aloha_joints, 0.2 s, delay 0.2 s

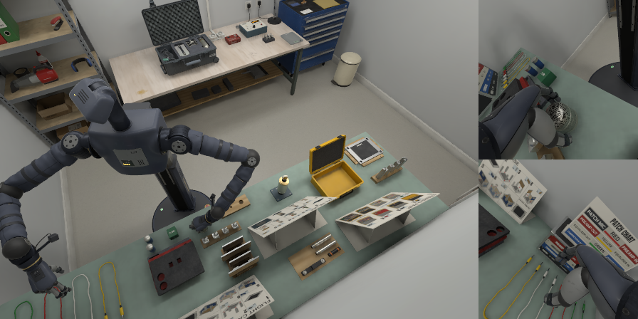R joints 69 58 -66 101 75 -61 9, 581 -239 1124, 0 0 -100, 84 54 0, 71, tips 15 4 125, 23 89 126, 7 90 126, -10 40 66, -21 39 59. L joints 15 71 -65 110 -88 32 110, 286 253 839, 0 0 -100, -10 99 0, 70, tips 15 -4 124, 24 -89 125, 7 -89 125, -10 -40 66, -22 -40 59. Torso joints 839. Base. Camera 757 472 2153, -57 1 -82, 5 100 -3
[0.267, 1.236, -1.142, 1.923, -1.536, 0.558, 1.929, 0.73, 0.015, -0.004, 0.124, 0.024, -0.089, 0.125, 0.007, -0.089, 0.125, -0.010, -0.040, 0.066, -0.022, -0.040, 0.059, 1.211, 1.004, -1.157, 1.762, 1.307, -1.067, 0.157, 0.74, 0.015, 0.004, 0.125, 0.023, 0.089, 0.126, 0.007, 0.090, 0.126, -0.010, 0.040, 0.066, -0.021, 0.039, 0.059, 0.839, 0.000, 0.000, 0.000]

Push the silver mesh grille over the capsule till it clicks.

[0.263, 1.225, -1.144, 1.907, -1.536, 0.553, 1.918, 0.62, 0.015, -0.013, 0.124, 0.024, -0.080, 0.125, 0.007, -0.081, 0.125, -0.009, -0.040, 0.066, -0.022, -0.040, 0.059, 1.210, 1.004, -1.157, 1.762, 1.307, -1.067, 0.156, 0.74, 0.015, 0.004, 0.125, 0.023, 0.089, 0.126, 0.007, 0.090, 0.126, -0.010, 0.040, 0.066, -0.021, 0.039, 0.059, 0.839, 0.000, 0.000, 0.000]
